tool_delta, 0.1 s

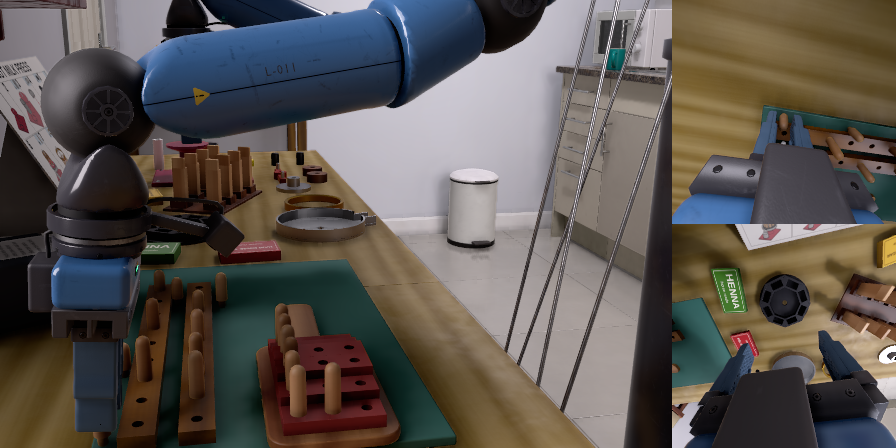R -220 150 1108, 0 100 0, -18 0 98, 94. L -178 272 493, -8 100 -1, -17 0 99, 22. Base. Camera 316, 0 26 97, 100 0 0

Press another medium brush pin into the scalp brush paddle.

R500500500 L500500500500500500500 B500500500
